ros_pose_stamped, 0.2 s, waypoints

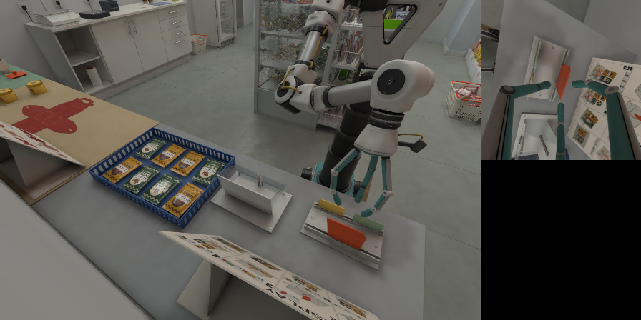R 611 -29 151, 32 0 -95, 88 -38 29, 53, tips 0 -31 200, 29 17 200, -29 17 200. Base. Camera 1026 -154 617, -68 -29 -68, -37 93 -3
pose: {position: {x: 0.6109, y: -0.0287, z: 0.1514}, orientation: {x: 0.818, y: 0.552, z: 0.135, w: 0.088}}
gripper: {position: 0.0531}
thumb: {thumb_x: 0.0000, thumb_y: -0.0312, thumb_z: 0.1998}
index: {index_x: 0.0293, index_y: 0.0170, index_z: 0.1998}
middle: {middle_x: -0.0293, middle_y: 0.0170, middle_z: 0.1998}
base: {forward: 0.0000, left: 0.0000, turn_left: 0.000}

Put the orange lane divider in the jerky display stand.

pose: {position: {x: 0.6257, y: -0.0192, z: 0.1512}, orientation: {x: 0.766, y: 0.629, z: 0.091, w: 0.097}}
gripper: {position: 0.0323}
thumb: {thumb_x: 0.0000, thumb_y: -0.0222, thumb_z: 0.1998}
index: {index_x: 0.0188, index_y: 0.0110, index_z: 0.1998}
middle: {middle_x: -0.0188, middle_y: 0.0110, middle_z: 0.1998}
